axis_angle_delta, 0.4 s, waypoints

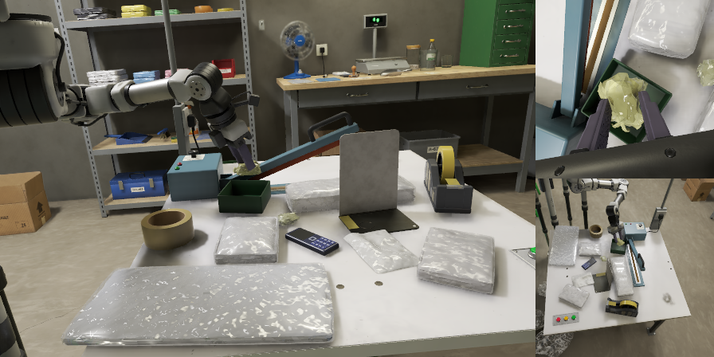R 675 28 117, 41 2 -91, -10 -99 -7, 34. Camera 161 -727 375, 58 75 -32, 78 -62 -6

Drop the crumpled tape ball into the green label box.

position: -0.9 1.2 -1.3; rotation: 0.98 0.15 0.15 0.6; gripper: 3.3
